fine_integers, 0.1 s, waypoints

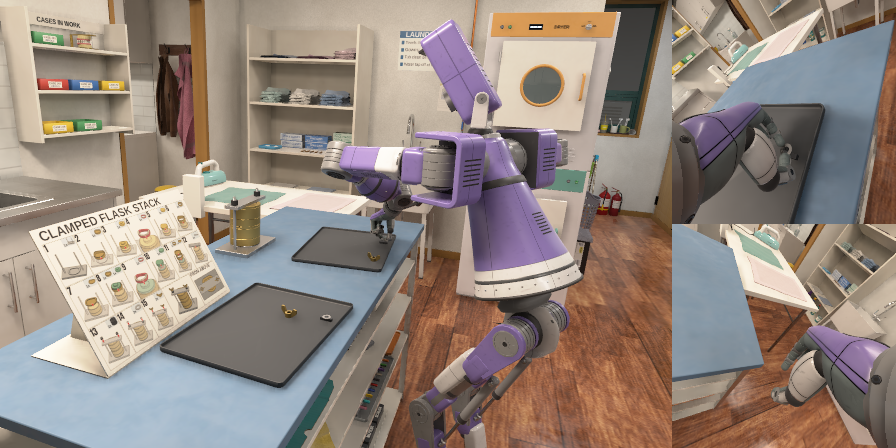R 471 -395 105, 0 0 -100, 98 -21 0, 18, tips 14 23 124, 15 70 125, 7 43 74, -10 40 66. L 452 -45 15, 0 -1 -100, -99 16 0, 6, tips 18 -32 107, 18 -60 108, 6 -44 65, -10 -42 58. Base. Camera -655 1144 536, 72 -63 -28, -65 -76 4
47075,-39457,10507,24401,19774,-17,1834,1447,2345,12445,1493,7039,12545,664,4318,7367,-985,4012,6583,45171,-4459,1462,20377,-23861,70,557,1784,-3175,10656,1822,-6040,10781,649,-4425,6481,-984,-4180,5787,0,0,0

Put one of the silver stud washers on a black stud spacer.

47111,-39501,10485,24521,19665,58,1713,1474,2400,12471,1570,6989,12540,660,4330,7390,-986,4012,6593,45401,-4117,3762,20484,-23838,8,0,1770,-3403,10475,1901,-5587,10572,650,-4452,6474,-979,-4116,5836,-22,25,3
